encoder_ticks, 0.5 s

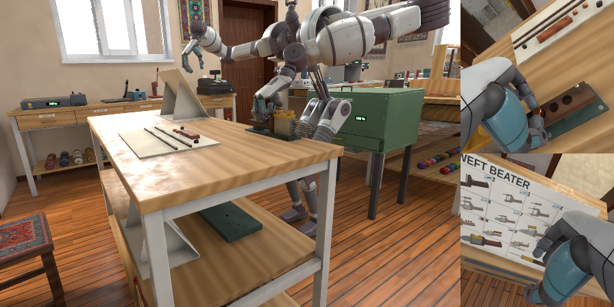R joints 96 75 -51 122 -95 87 -132, 597 -334 1094, -26 16 -95, 96 0 -27, 50, tips 21 23 153, 30 93 155, 6 93 155. L joints 41 89 -32 125 46 -51 58, 587 456 865, 0 0 -100, -99 -11 1, 2, tips 25 -41 133, 27 -73 135, 9 -54 83. Torso joints 427. Camera 1109 1272 1034, -39 -88 -29, -91 42 -4
3144,2899,1467,3432,963,3040,549,50,21,23,153,30,93,155,6,93,155,2510,3065,1687,3469,2576,1470,2712,2,25,-41,133,27,-73,135,9,-54,83,427

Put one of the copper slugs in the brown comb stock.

3144,2898,1467,3432,963,3041,549,51,21,22,153,30,94,155,6,93,155,2508,3060,1686,3466,2571,1471,2712,0,26,-44,132,27,-70,134,9,-54,84,427
